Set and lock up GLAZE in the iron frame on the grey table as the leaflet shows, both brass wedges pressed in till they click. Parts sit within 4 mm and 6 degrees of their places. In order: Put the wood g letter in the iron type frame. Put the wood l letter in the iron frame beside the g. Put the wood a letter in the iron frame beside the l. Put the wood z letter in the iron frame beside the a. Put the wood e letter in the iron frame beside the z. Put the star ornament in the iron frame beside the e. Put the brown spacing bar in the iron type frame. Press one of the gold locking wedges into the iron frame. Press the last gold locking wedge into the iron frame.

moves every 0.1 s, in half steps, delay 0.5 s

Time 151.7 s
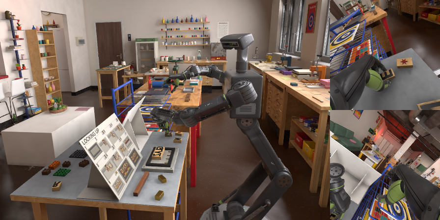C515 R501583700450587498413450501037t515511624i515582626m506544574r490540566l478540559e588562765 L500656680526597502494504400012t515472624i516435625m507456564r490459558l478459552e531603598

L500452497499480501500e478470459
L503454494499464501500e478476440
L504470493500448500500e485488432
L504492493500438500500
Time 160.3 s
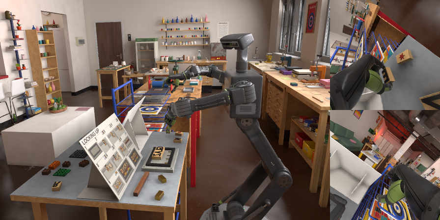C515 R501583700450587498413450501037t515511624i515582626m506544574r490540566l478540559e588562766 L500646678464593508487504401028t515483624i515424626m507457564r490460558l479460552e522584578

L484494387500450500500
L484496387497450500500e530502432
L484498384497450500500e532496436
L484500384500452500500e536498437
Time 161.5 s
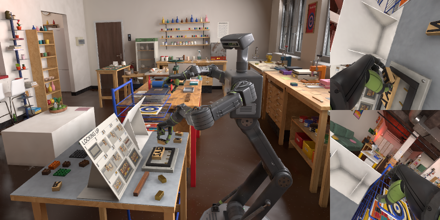C515 R501583700450587498413450501037t515511624i515582626m506544574r490540566l478540559e589562766 L491641606475593472579504439029t515483624i515424626m507455563r490458556l478458551e538585532

L495502451500478500500
L497498477499490501500
hold
hold
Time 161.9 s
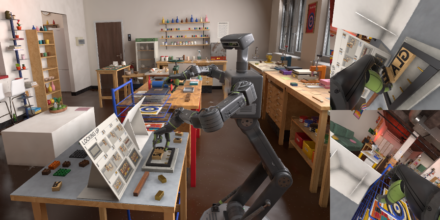C515 R501583700450587498413450501037t515511624i515582626m506544574r490540566l478540559e588562766 L487642582486593465596504471029t515483624i515424626m507455563r490458556l478458551e547584523

L503498500500500500500
L503500500
L504504504
L509510508501498499500
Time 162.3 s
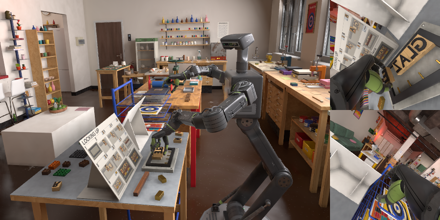C515 R501583700450587498413450501037t515511624i515582626m506544574r490540566l478540559e588562766 L486643573491593464599504484029t515483624i515424626m507455563r490458556l478458551e550583520

L507516507
L503520503
L501520501
L503520503
L503514503
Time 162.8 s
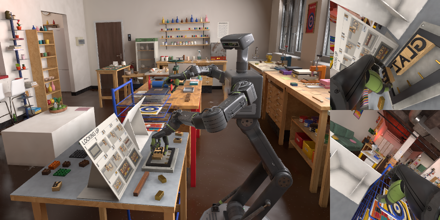C515 R501583700450587498413450501037t515511624i515582626m506544574r490540566l478540559e588562766 L486644573491593463599503484029t515483624i515424626m507455563r490458556l478458551e550584520

L503510503
L503506503
L503504503
hold
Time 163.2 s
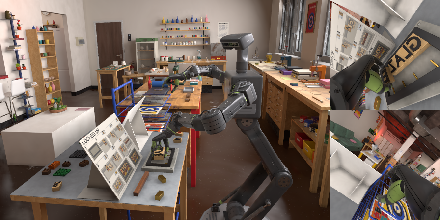C515 R501583700450587498413450501037t515511624i515582626m506544574r490540566l478540559e588562766 L487648574492593464599503485029t515483624i515424626m507455563r490458556l478458551e549586521

Lt501486498i501513498r500499500
Lt501495500i501505500
Lt500501500i500499500r500501500
Lt500503500i500497500r500501500
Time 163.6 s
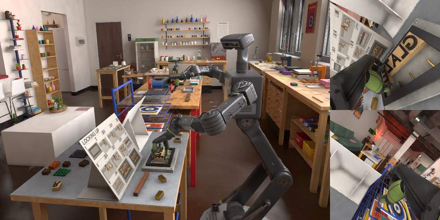C515 R501583700450587498413450501037t515511624i515582626m506544574r490540566l478540559e588562766 L487651575492593464599503485029t514483624i515424626m507455563r490458556l478458551e549587522

Lt500505500i500495500
Lt501505500i500495500m500501505r500500503l500502504
Lt501503500m500501506r500501504l500501503
Lt501500500i500499500m500500506r500501507l501502506
L501498499500500503500m500500506l500500503
L501496496502500507500m500501505r500500504l500500503
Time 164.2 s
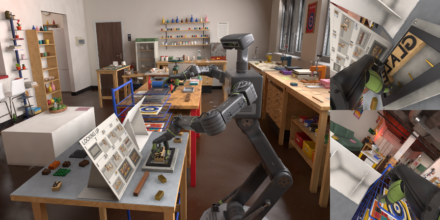C515 R501583700450587498413450501037t515511624i515582626m506544574r490540566l478540559e588562766 L487651575492593464599503485032t513485624i515422626m507455563r490459556l478458551e549587522

L501496493503500511500r500500502l500500502
L498494493503500511500m500500502r500500502
L497494497502500510500r500500502
L492496503502500513500l501500501
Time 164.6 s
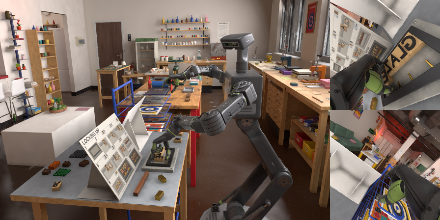C515 R501583700450587498413450501037t515511624i515582626m506544574r490540566l478540559e588562766 L487651575492593464599503485038t514489624i515417626m507456569r490460561l478460554e549587522

L487496504502500513500
L486496503502500510500l501501501
L486496503500500506500
L490496502500500503500
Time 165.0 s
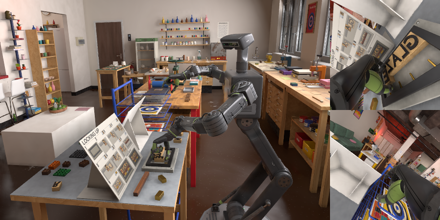C515 R501583700450587498413450501037t515511624i515582626m506544574r490540566l478540559e588562766 L486651574486593465598509485037t515489624i515417626m507457574r490460565l478460558e551588520

L494496500
L497498500
L500498500
L507498498
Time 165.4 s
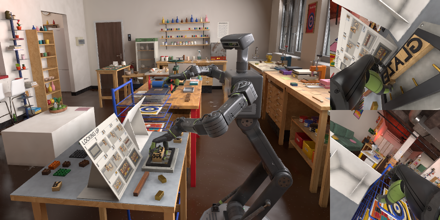C515 R501583700450587498413450501037t515511624i515582626m506544574r490540566l478540559e588562766 L484650575478592466597517485037t515489624i515417626m507456574r490460566l479460559e551589521

L511498497
L510498498
hold
hold
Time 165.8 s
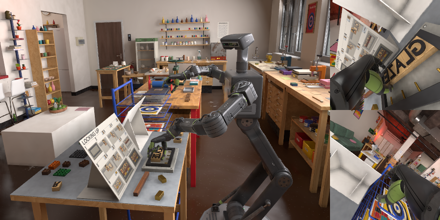C515 R501583700450587498413450501037t515511624i515582626m506544574r490540566l478540559e588562766 L482650575477591466597518485037t515489624i515417626m507456574r490460566l479461559e550589521

hold
hold
hold
L501500501
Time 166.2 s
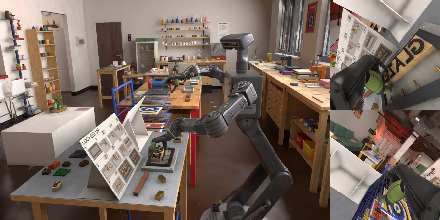C515 R501583700450587498413450501037t515511624i515582626m506544574r490540566l478540559e588562766 L483650575477591466597519485037t515489624i515417626m507456574r490460566l479461559e551589521

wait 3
L503480500
L503462503t500504500i500496500
L512450522504502499500e492478500
L521450548510506496500e485482507
L531464577515510493500e476494519
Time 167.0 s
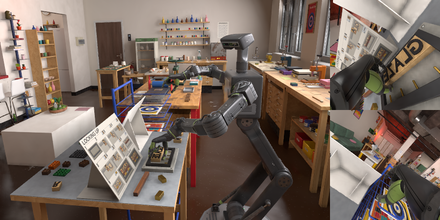C515 R501583700450587498413450501037t515511624i515582626m506544574r490540566l478540559e588562766 L483650575477591466597519485037t515489624i515417626m507456574r490460566l479461559e551590521

L540482600520512491500e468506530
L544488610523514491500
L544492610521514490500
L544494607521512490500
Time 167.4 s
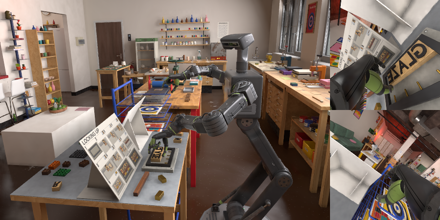C515 R501583700450587498413450501037t515511624i515582626m506544574r490540566l478540559e588562766 L484644577478592468597518485041t515491624i515415626m507456574r490460566l479461559e550587521

L544496607522512488500e465520553
L543498608522514488500e467520557
L543498608522514488500e471524561
L543502608521514487500e474528564
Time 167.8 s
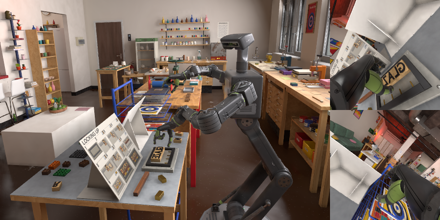C515 R501583700450587498413450501037t515511624i515582626m506544574r490540566l478540559e588562766 L492639598481597482596515479043t515492624i515414626m507456574r490460566l479461559e544588527

L541502607520512488500e477530567
L543504608521512487500e481530568
L544506607521514487500e488530569
L543508605521514487500e494532569
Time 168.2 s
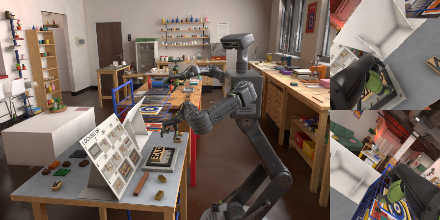C515 R501583700450587498413450501037t515511624i515582626m506544574r490540566l478540559e588562766 L501638622488599499595511471043t515492624i515414626m507456574r490460566l479461559e537592538

L543510605521512487500e497532572
L538508596520512488500e500528566
L534506583517510491500e504524557
L525504560513508493500e505518544
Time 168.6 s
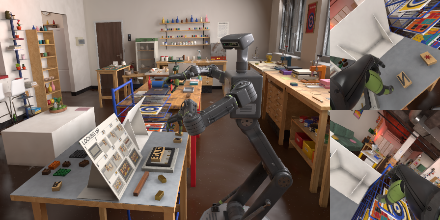C515 R501583700450587498413450501037t515511624i515582626m506544574r490540566l478540559e588562766 L510639647499599515593507464043t515492624i515414626m507456574r490460566l479461559e531599553

L516502538510504496500e503510528
L509500517e502506513
Le501502504
hold
